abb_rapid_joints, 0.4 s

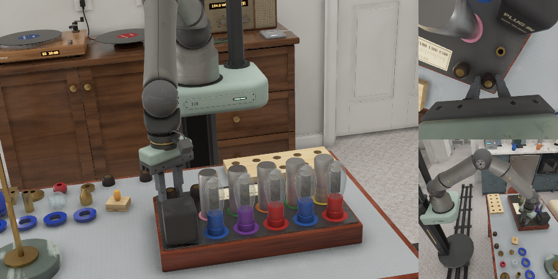R joints 17 52 6 79 -6 48 -40, 641 -143 69, 0 0 -100, 50 -87 0, 32. Torso joints 509. Base. Camera 1767 -186 675, -91 11 -39, 15 99 -7
MoveAbsJ [17.1,52.3,5.9,79.4,-6.1,48.3,-39.5], vmax, fine, tool0;
g_MoveTo 32.2;
Set_torso [509.2];
Set_base [0.0,0.0,0.0];

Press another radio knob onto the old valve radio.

MoveAbsJ [17.2,51.8,6.0,80.0,-6.1,48.3,-39.5], vmax, fine, tool0;
g_MoveTo 46.2;
Set_base [0.0,0.2,0.0];
